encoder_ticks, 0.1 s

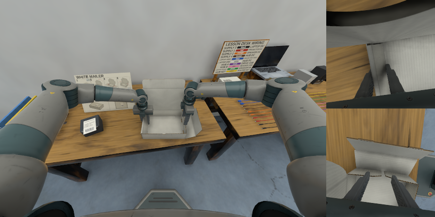R joints 84 32 -105 97 -98 73 -24, 605 -154 81, 0 0 -100, -100 -2 0, 63. L joints 82 26 -111 89 -97 65 -114, 620 131 21, 0 -1 -100, 0 -100 1, 30. Torso joints 773. Base. Head 0 47. Camera 134 0 698, 68 0 -73, 0 -100 0
3007,2410,859,3156,938,2879,1780,63,2983,2342,787,3061,942,2792,749,30,773,0,0,2048,2048,2582

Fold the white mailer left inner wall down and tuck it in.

3000,2406,856,3145,938,2876,1775,64,2986,2351,786,3065,942,2794,744,28,773,0,0,2048,2048,2582
